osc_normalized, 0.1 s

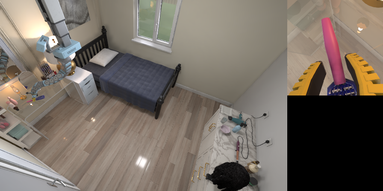R 594 -489 12, 38 -29 -88, -53 -85 5, 40. Base. Camera 1012 1601 1792, -59 -26 -77, -45 89 5

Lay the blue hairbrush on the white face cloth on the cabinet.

[-0.003, -0.006, -0.007, -0.003, 0.008, 0.003, 1.00, 0.000, 0.000, 0.000]
